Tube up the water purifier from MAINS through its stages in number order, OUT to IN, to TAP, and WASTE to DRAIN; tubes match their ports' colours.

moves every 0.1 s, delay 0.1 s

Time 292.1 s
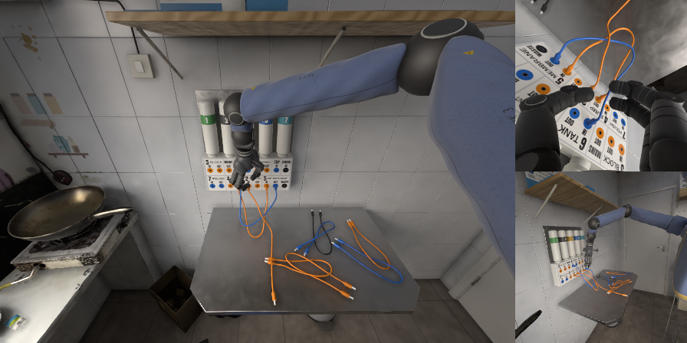C531 R489616420502595532429524434022t500478658i515521660m485523661e579503349 E507531

R515486450494461500500e555489479
R516494449494461500500e549495481
R514499449494461499500
R514501449495461499500
R514505449495461498500
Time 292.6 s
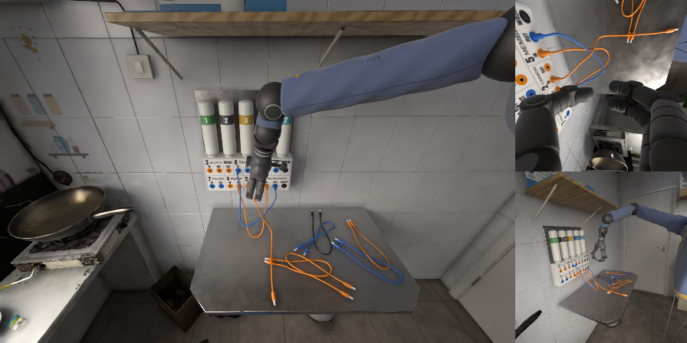C531 R497612394484597519489518402020t500478658i515521660m485521660e604496338 E507531

R515511450495461497500e523501489
R513521454495460496500e513503495
R511530460495461496500e505507501
R509537465496461496500e498510507
R508540468497461496500e491510511
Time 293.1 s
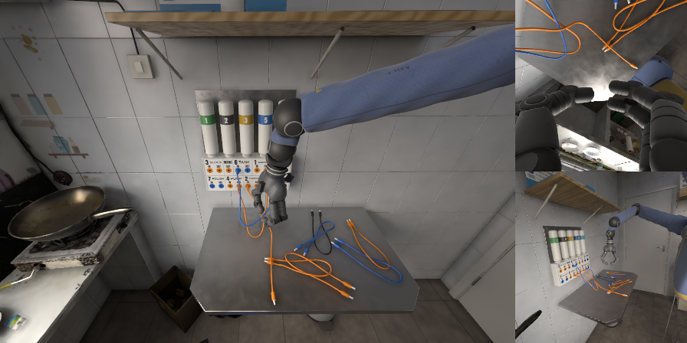C531 R504623371483599500557510419020t500478658i515521660m485521660e614496334 E507531

R508542469498461496500e485510513
R508542470499462496500e481510514
R507543470500462495500e477511516
R507544469501463496500e475512516
R508546467501470497500
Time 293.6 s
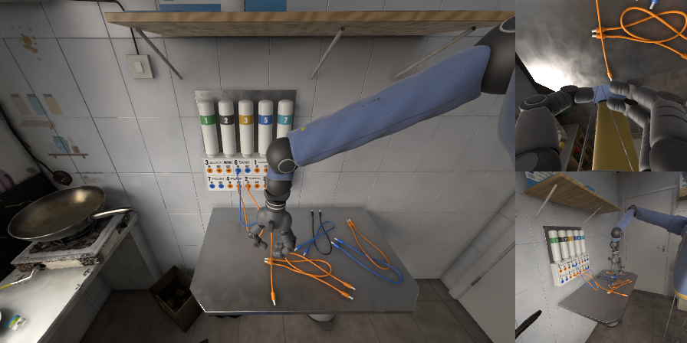C531 R508646354495599491597503477020t500478658i515521660m485521660e605501341 E507531

R509546467501478498500
R508539472500488498500
R505527480500496499500
R502513490
R500503496
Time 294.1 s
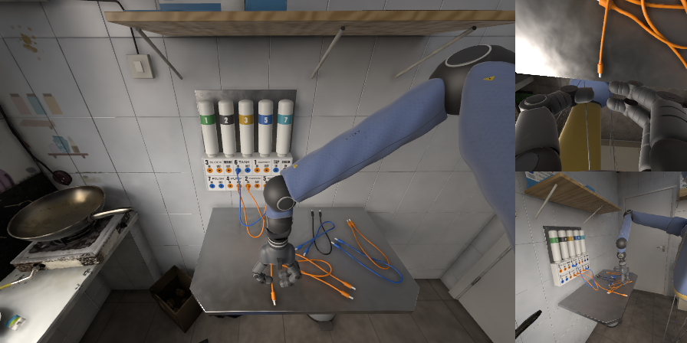C531 R513667340501600490600500505020t500478658i515521660m485521660e598512348 E507531

hold
hold
R498511507501500500500e497509504
R497525514e494519509
R496533517502499500500e493528512
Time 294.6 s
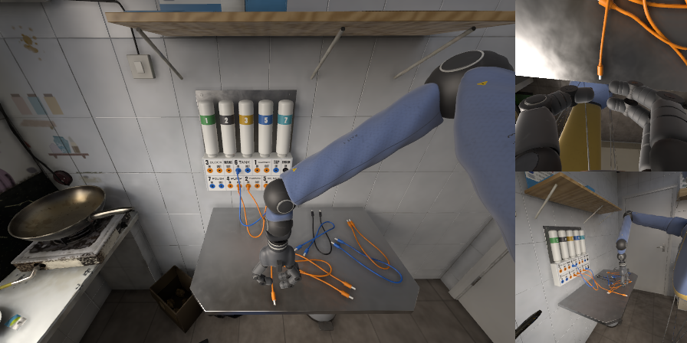C531 R513670343501600492600500504020t500478658i515521660m485521660e597514350 E507531

R496535518502498500500e493530512
R497536516502498500500e498535511
R497535514503499501500e509546508
R498530508e510543506
R499523503e509537504
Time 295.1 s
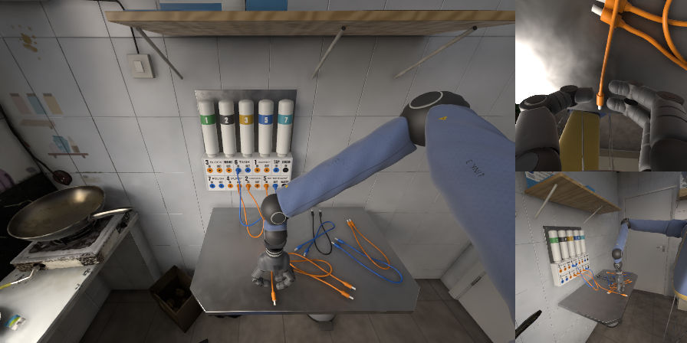C531 R512689351500600494600500507020t500478658i515521660m485521660e595532355 E507531

R498516500e510532502
R498511499e510525500
R499505500e504512500
R499501499e502505500
R499501499i500501502e501503500
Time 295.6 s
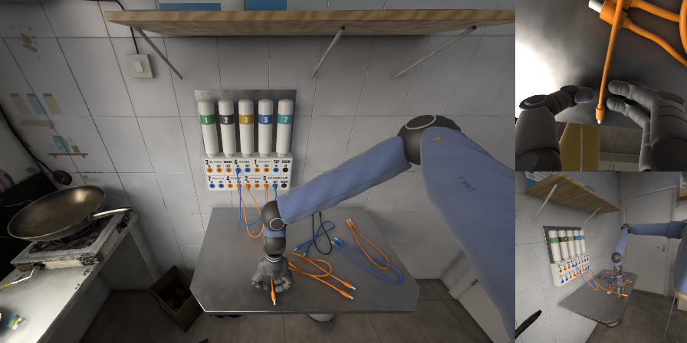C531 R511696352500600495600500507019t500478658i515520659m485521660e598545356 E507531

Rt500500501e503504499
hold
hold
R499500499i500501502
Rt500504501i500497502m500496500
R499500499i500496501m500495500
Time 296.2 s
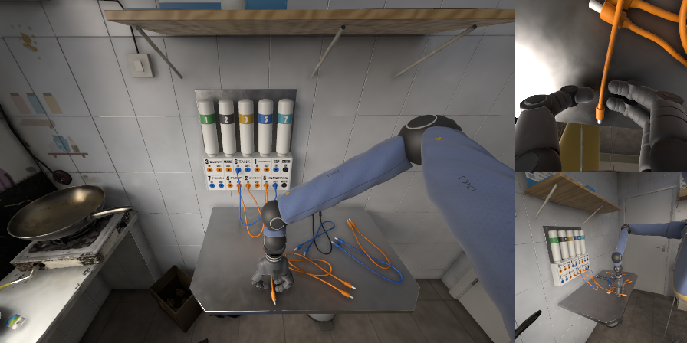C531 R511695352500600495600500507018t500479659i515520659m485520660e599545356 E507531

Rt500504500i500496501m500495500
Rt500504500i500496501m500495500
Ri500496501m500495500
Rt500503500i500496501m500495500
Rt500503500i500496501m500495500
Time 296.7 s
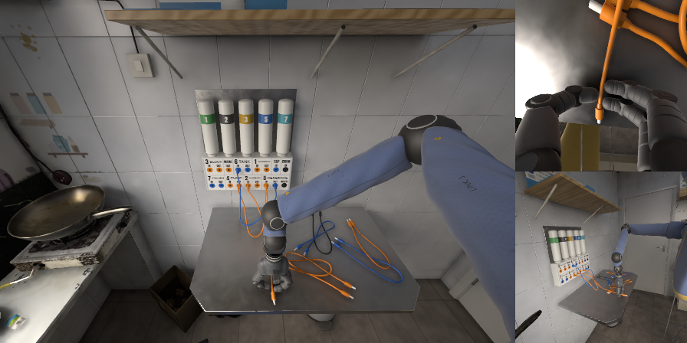C531 R511695352500600495600500507005t500485659i515513659m485513660e599545356 E507531

Rt500504500i500496501m500495500
Rt500504500i500495501m500500499
Rt500499499i500495500m500501499
Rt500499499i500494500
hold
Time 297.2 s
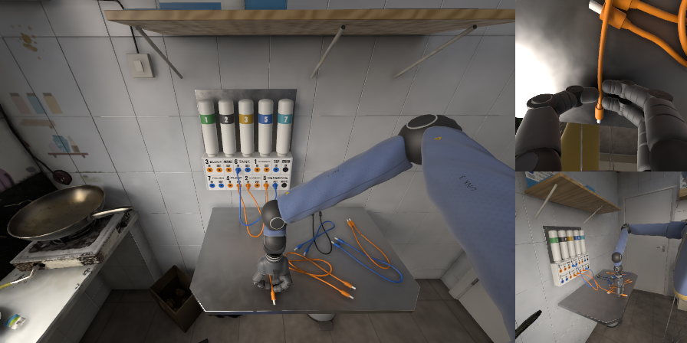C531 R512695352500600495600500507003t500485659i515509660m485512661e599545356 E507531

Ri500495500
Ri500495500
Rt500502499i500499499m500499499
Rt500504498i500498498m500497498
R499500498t500505498
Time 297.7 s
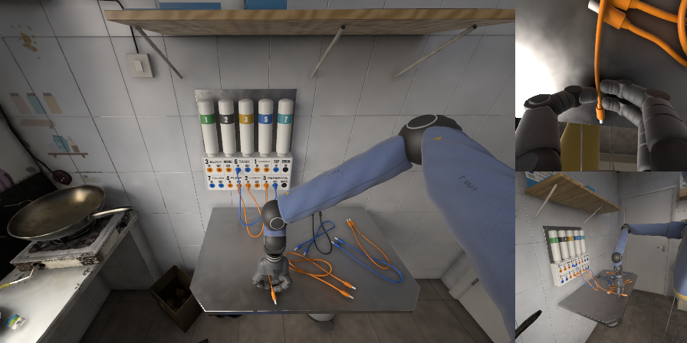C531 R512695352500600495600500507003t500484659i515507660m485512660e599545356 E507531

R499495499i500497499
R499489499m500497499
R499482499i500497499
R499478498t500502499i500498499m500498499
R499476499
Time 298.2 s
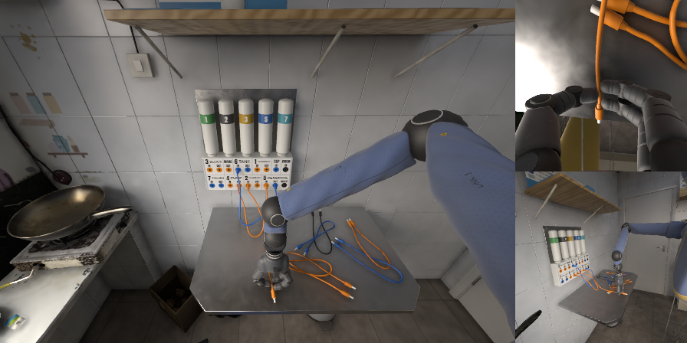C531 R511690352500600495600500507002t500485658i515508660m485511660e600542355 E507531

R499477499
R499485499
hold
hold
hold
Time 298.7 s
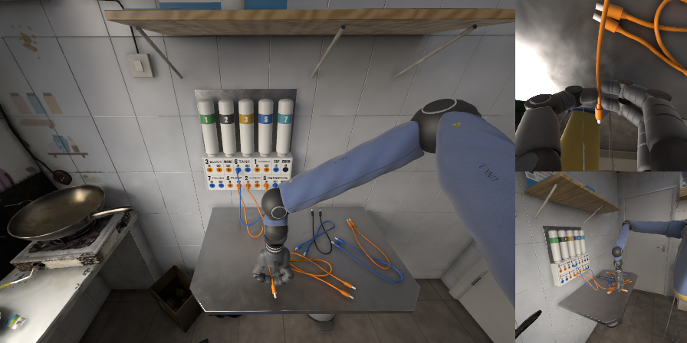C531 R512683352500600495600500507002t500485659i515508660m485511660e601536354 E507531

hold
R499483499
R499465500500501499500e503473494
R499449501500507499500e507463489
R498443503500515499500e511463486
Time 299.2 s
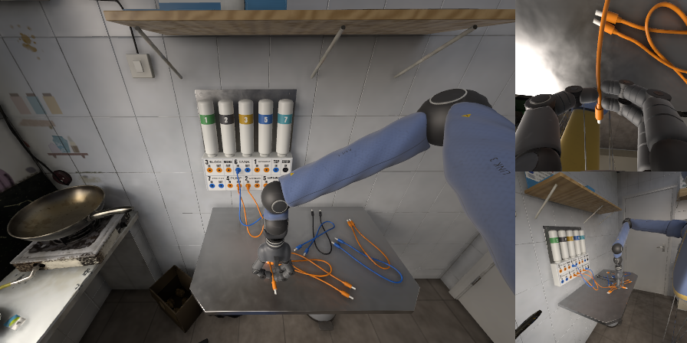C531 R512674352501600495600500505002t500485659i515508660m485511660e602531352 E507531

R499447506499525499500e511471486
R498454509499533498500e511478489
R498461513498537498500t500503499i500497499e509486491
R498465514498537498500e509489492
R498466516498538498500m500497499e509490492
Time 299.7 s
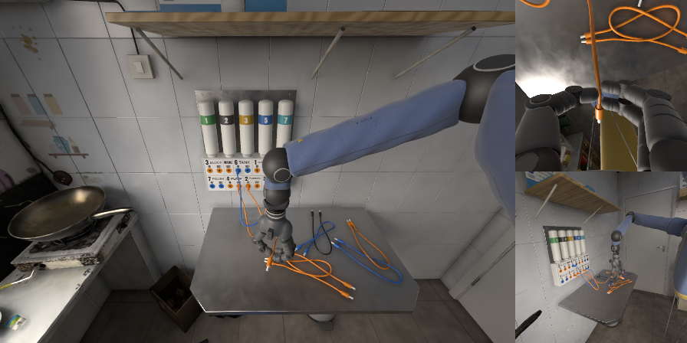C531 R511649357499600493588497453002t500485659i515508660m485511660e607516346 E507531

R498466516499537499500t500504498i500496498e509491492
R499467516499537499500e510492492
R498467517498537499500
R498468517498536499500
R498468519498537500500
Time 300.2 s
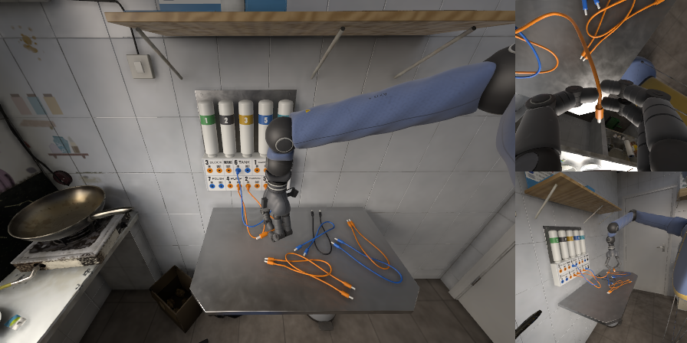C531 R511632366496600491538494408002t500485659i515508660m485511660e612510342 E507531

R498468519499537500500
R498470520499537500500e505493494
R498473524499537500500e501481491
R498476527499537501500e501484492
R497482530500537502500e503498497
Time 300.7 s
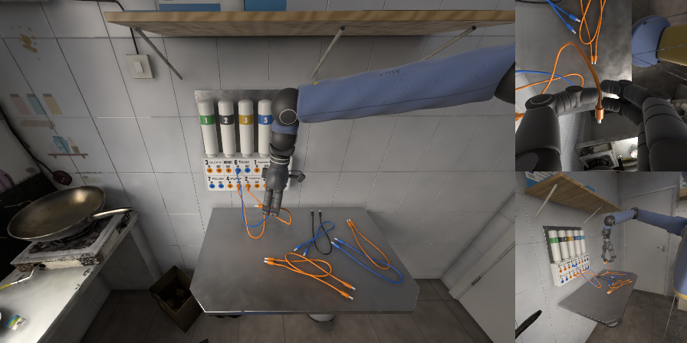C531 R510616378490599493470491405002t500485658i515508660m485511660e615505338 E507531

R498487533501537502500e504509502
R498492535500537502500e502512505
R498495535500537502500e500513506
R497497535501537502500e499514507
R497498536501537502500e497515508
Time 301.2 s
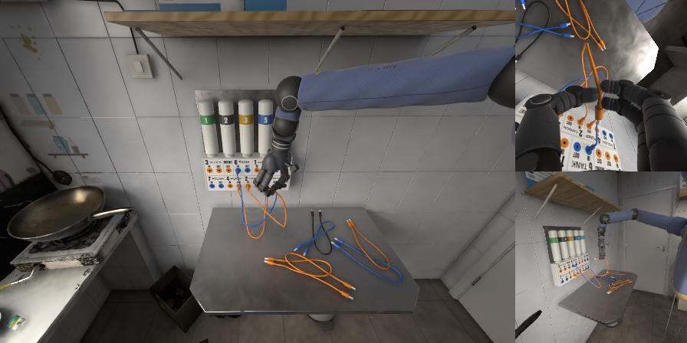C531 R510611397484599501417488446002t500485658i515508660m485511660e615507338 E507531

R496500538501537502500e493514510
R496504542501535502500e488517513
R495509546501527502500e482516515
R495514546500517501500
R495516537500508500500
